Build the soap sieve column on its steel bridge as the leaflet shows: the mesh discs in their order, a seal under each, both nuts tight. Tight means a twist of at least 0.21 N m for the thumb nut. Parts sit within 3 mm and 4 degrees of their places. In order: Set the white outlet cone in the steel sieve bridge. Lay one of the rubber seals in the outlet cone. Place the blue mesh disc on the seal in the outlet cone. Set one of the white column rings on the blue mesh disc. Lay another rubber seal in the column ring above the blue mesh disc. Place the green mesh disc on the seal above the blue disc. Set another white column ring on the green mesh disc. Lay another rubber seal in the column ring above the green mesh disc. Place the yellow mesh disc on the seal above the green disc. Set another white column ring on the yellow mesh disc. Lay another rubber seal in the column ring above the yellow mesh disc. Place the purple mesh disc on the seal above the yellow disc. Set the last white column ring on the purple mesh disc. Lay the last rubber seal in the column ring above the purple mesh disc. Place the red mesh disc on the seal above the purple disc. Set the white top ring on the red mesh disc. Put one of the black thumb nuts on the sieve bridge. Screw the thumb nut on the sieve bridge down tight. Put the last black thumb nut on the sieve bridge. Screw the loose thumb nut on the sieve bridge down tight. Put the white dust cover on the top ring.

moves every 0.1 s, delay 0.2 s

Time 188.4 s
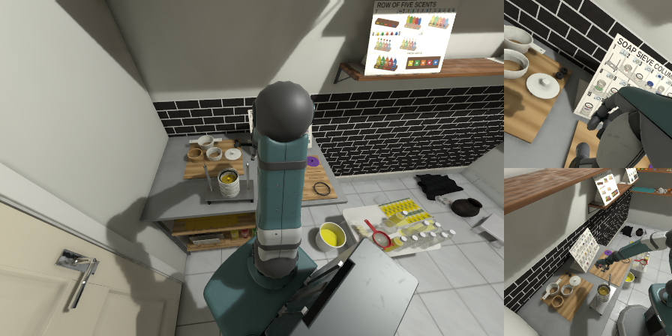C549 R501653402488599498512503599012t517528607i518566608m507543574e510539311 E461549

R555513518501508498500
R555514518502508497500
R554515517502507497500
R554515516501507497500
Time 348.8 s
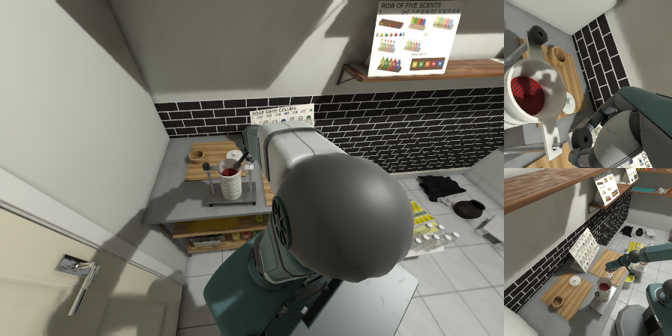C549 R494626371526595518445499584015t515526625i515567625m507545562e514534263 E461549

hold
hold
R501504500
R501509499
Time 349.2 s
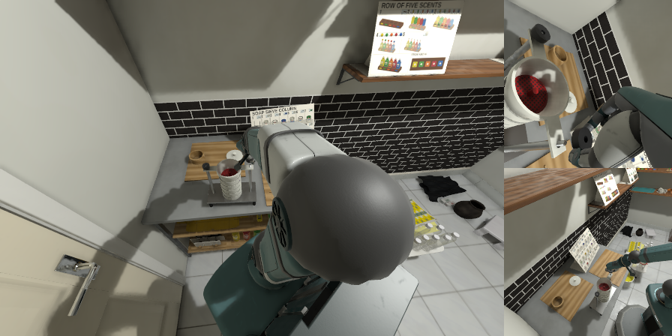C549 R494627370526595517446500584015t515526625i515567625m507545562e514534263 E461549

R501511500
R500511500
R500509500
R500507500
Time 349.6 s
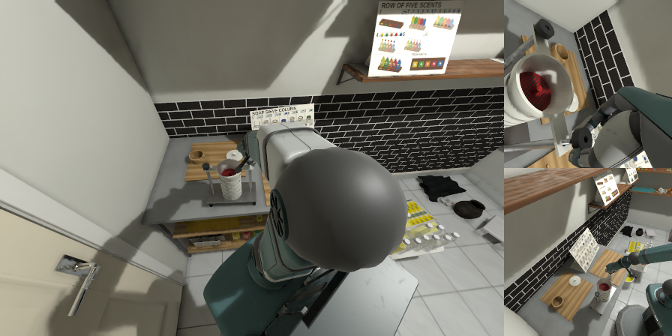C549 R495631370526595517446500584015t515526625i515567625m507545562e513534265 E461549

hold
hold
hold
R500503500
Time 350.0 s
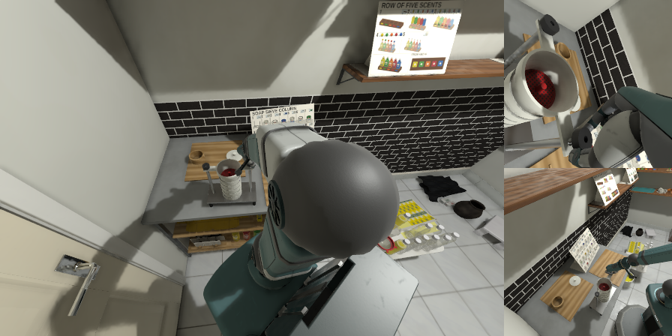C549 R495633370526595517446500584015t515526625i515567625m507545562e513533267 E461549

R500505500
R500504500
hold
hold
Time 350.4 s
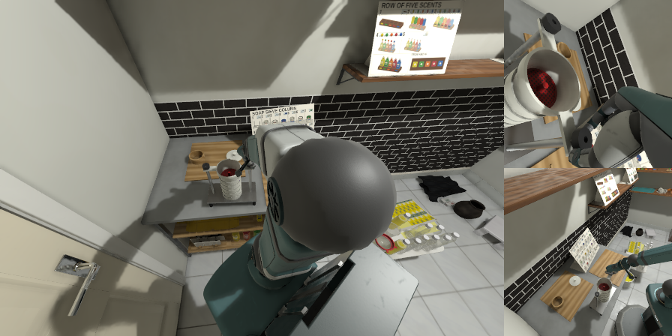C549 R495634370526595517446500584015t515526625i515567625m507545562e513533268 E461549

Rt501506499i501494499
Rt501500500i501500500
Rt500498500i500502500
Rt500496500i500504500
Rt500496500i500504500
hold
Rt500498500m500499505
Rm500499506
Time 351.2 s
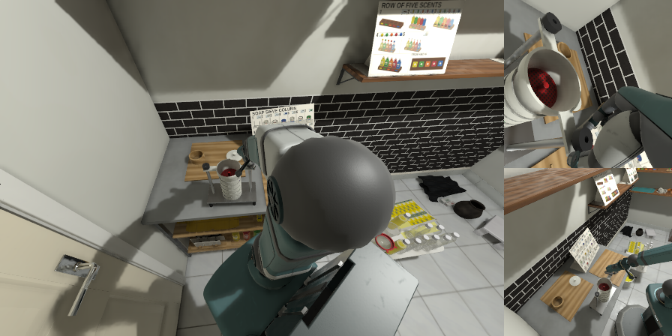C549 R495635370526595517446500584021t515522625i515571625m507545562e513533268 E461549

R500500500500501501500
R500500501499504503500m499500506
R501499501498507505500m499500506
R501499501497509506500
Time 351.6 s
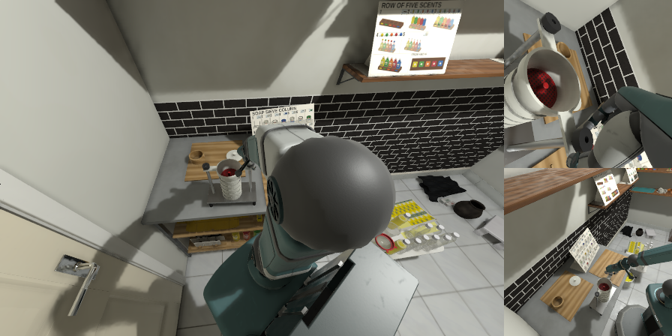C549 R494635370525595516447500585023t515521625i515572625m507544568e513533268 E461549

R501499501497511508500
R501499501497512509500m500500502
R501498501497513509500
R502498501496513509500
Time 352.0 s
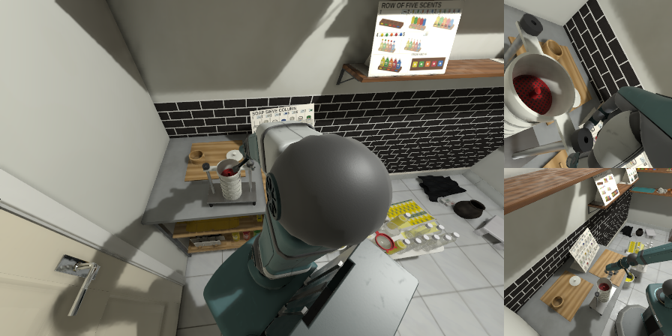C549 R494635370517598509460498592023t515521625i515573625m506544573e512533268 E461549

R502499501497512508500
R501500501498511507500
R501500500498509506500
R501499500498506504500
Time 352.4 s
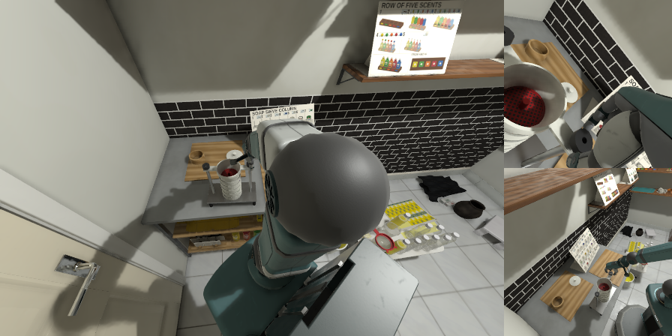C549 R494634370506600503478499598023t515521625i515573625m506544574e512533269 E461549

R501499500499504502500
hold
hold
R500500500500500500500t500506500i500495500
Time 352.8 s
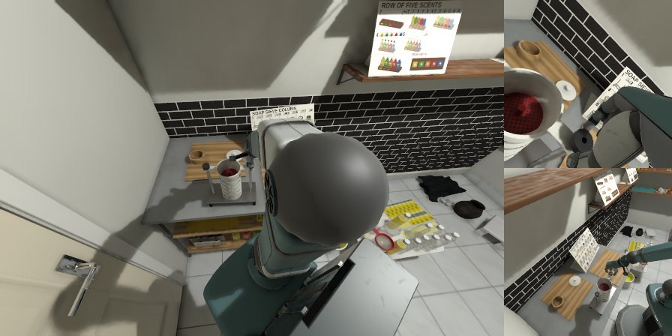C549 R494634370500600500487500599023t515521625i515573625m506544574e512533269 E461549

hold
Rt500506500
Rt500501500i500495500
Rt500504499i500497499
Rt501508498i501493498m500500498
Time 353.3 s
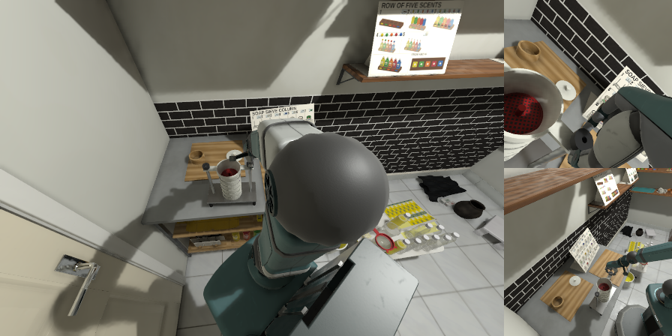C549 R494634370500600500487500599017t515524625i515569626m506544574e512533269 E461549

Rt501513497i501490497m500500497
Rt501513497i501489498
Rm500500497
Ri501489497m500500497
Rm500500497
Rm500500497
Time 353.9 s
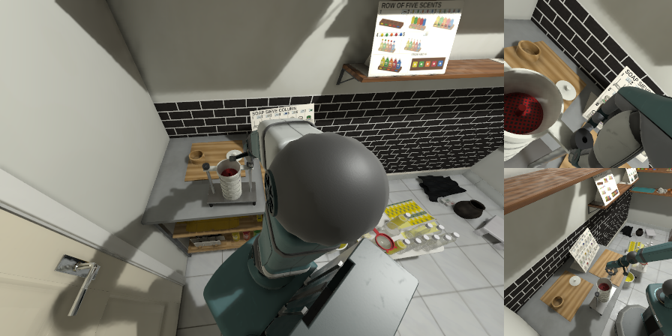C549 R494634370500600500487500599015t515526624i515568625m506544571e512533269 E461549

hold
Rt501513497m500500497
hold
Rm500500497
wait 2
Rm500501498
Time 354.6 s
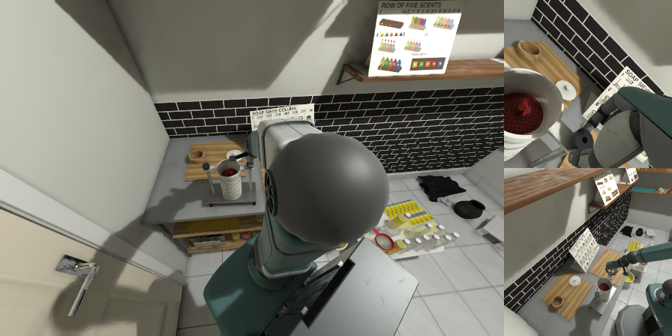C549 R494634370500600500487500599015t515525625i515567625m506544565e512533269 E461549

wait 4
Rt501506499i501494499m500500501
Rt500496500i500504500m500500502
Rt498495500i502505500m500500503
Rt492497500i508503500m500500503
Rt486503500i514498500
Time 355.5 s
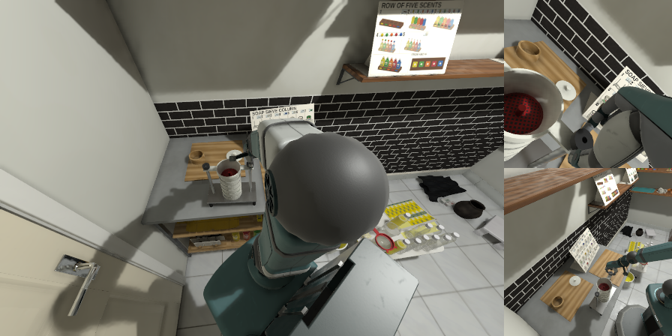C549 R494634370500600500487500599018t515524625i515569625m506545564e512533269 E461549

Rt483508500i516493500m500500502
Rt488509500i511491500
Rt497511500i503490499m500500502
Rt507513499i495488497
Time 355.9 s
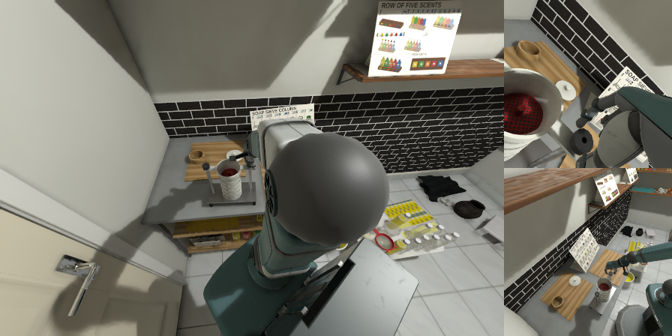C549 R494634370500600500487500599016t499525625i531567625m506545567e512533269 E461549

Rt511514499i492487496
Rt512508500i494491498
Ri494492498m500500501
Rt512507499i493492497
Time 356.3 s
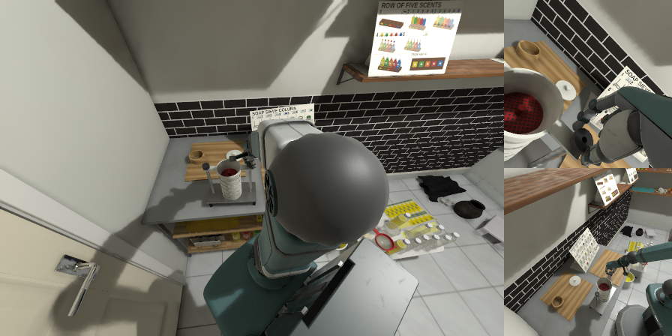C549 R494634370500600500487500599004t499533625i531560624m506545568e512533269 E461549

Rt513507498i492492496
Rt514508497i492492496
Rt514510497i492491496
Rt514511497i493490497
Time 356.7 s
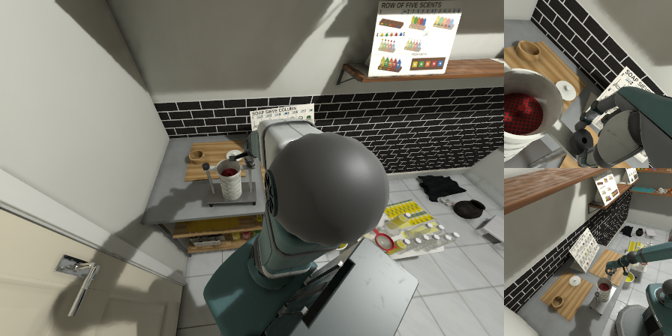C549 R494634370500600500487500599010t503529625i526563625m506545569e512533269 E461549

Rt513513497i494489497
Rt511514496
Rt505499500i497502500
Rt503496500i499505500
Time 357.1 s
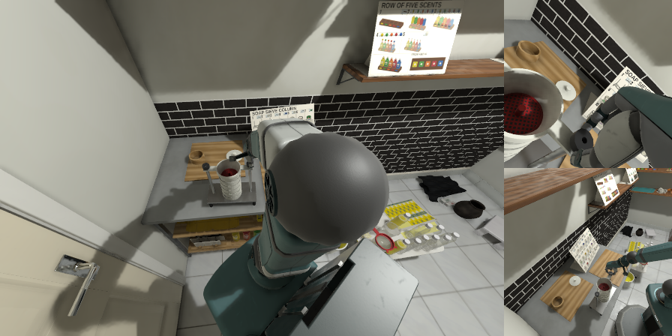C549 R494634370500600500486500599015t513525625i516567625m506545569e512533269 E461549

hold
Rt496497499i504503499
Rt487501499i511499499
Rt482506500i517494500
